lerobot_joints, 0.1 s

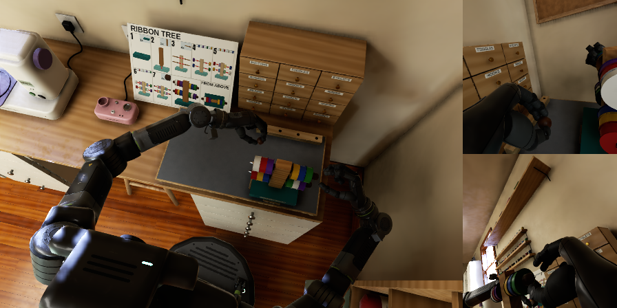R joints 21 25 9 62 138 -88 -43, 462 -273 208, -10 99 3, 69 5 72, 30, tips 15 25 124, 24 69 125, 6 69 125, -10 40 66, -21 39 60. L joints 54 25 -59 77 100 -36 -18, 542 -38 145, -10 -63 -77, -69 60 -40, 15, tips 16 -31 124, 24 -60 126, 7 -62 125, -10 -43 56, -22 -41 51. Torso joints 319. Base. Camera 100 -119 1059, 36 15 -92, 38 -93 0
{"right_j1.pos": 21.4, "right_j2.pos": 25.3, "right_j3.pos": 8.7, "right_j4.pos": 62.1, "right_j5.pos": 137.7, "right_j6.pos": -88.3, "right_j7.pos": -42.6, "right_grip.pos": 31, "right_thumb_x.pos": 15.1, "right_thumb_y.pos": 24.8, "right_thumb_z.pos": 124.0, "right_index_x.pos": 24.1, "right_index_y.pos": 69.2, "right_index_z.pos": 125.4, "right_middle_x.pos": 6.1, "right_middle_y.pos": 69.4, "right_middle_z.pos": 125.1, "right_ring_x.pos": -9.9, "right_ring_y.pos": 40.1, "right_ring_z.pos": 65.7, "right_little_x.pos": -21.5, "right_little_y.pos": 39.0, "right_little_z.pos": 59.8, "left_j1.pos": 53.6, "left_j2.pos": 25.1, "left_j3.pos": -59.4, "left_j4.pos": 77.4, "left_j5.pos": 99.8, "left_j6.pos": -36.2, "left_j7.pos": -17.7, "left_grip.pos": 15, "left_thumb_x.pos": 15.8, "left_thumb_y.pos": -31.4, "left_thumb_z.pos": 124.1, "left_index_x.pos": 24.0, "left_index_y.pos": -60.4, "left_index_z.pos": 125.6, "left_middle_x.pos": 6.6, "left_middle_y.pos": -62.0, "left_middle_z.pos": 124.9, "left_ring_x.pos": -10.1, "left_ring_y.pos": -43.2, "left_ring_z.pos": 55.8, "left_little_x.pos": -21.8, "left_little_y.pos": -41.5, "left_little_z.pos": 50.6, "t1.pos": 319.2, "forward.pos": 0.0, "left.pos": 0.0, "turn_left.pos": 0.0}

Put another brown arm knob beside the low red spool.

{"right_j1.pos": 21.4, "right_j2.pos": 25.3, "right_j3.pos": 8.7, "right_j4.pos": 62.0, "right_j5.pos": 137.7, "right_j6.pos": -88.3, "right_j7.pos": -42.6, "right_grip.pos": 31, "right_thumb_x.pos": 15.3, "right_thumb_y.pos": 24.8, "right_thumb_z.pos": 124.0, "right_index_x.pos": 24.1, "right_index_y.pos": 69.3, "right_index_z.pos": 125.4, "right_middle_x.pos": 6.0, "right_middle_y.pos": 69.1, "right_middle_z.pos": 125.1, "right_ring_x.pos": -10.0, "right_ring_y.pos": 40.2, "right_ring_z.pos": 65.5, "right_little_x.pos": -21.1, "right_little_y.pos": 39.1, "right_little_z.pos": 59.3, "left_j1.pos": 45.9, "left_j2.pos": 29.2, "left_j3.pos": -55.4, "left_j4.pos": 84.5, "left_j5.pos": 103.2, "left_j6.pos": -30.1, "left_j7.pos": -15.4, "left_grip.pos": 0, "left_thumb_x.pos": 17.2, "left_thumb_y.pos": -41.6, "left_thumb_z.pos": 121.1, "left_index_x.pos": 23.0, "left_index_y.pos": -54.6, "left_index_z.pos": 123.5, "left_middle_x.pos": 6.3, "left_middle_y.pos": -58.2, "left_middle_z.pos": 123.5, "left_ring_x.pos": -10.4, "left_ring_y.pos": -42.6, "left_ring_z.pos": 56.0, "left_little_x.pos": -21.4, "left_little_y.pos": -41.5, "left_little_z.pos": 50.6, "t1.pos": 319.4, "forward.pos": 0.0, "left.pos": 0.0, "turn_left.pos": 0.0}
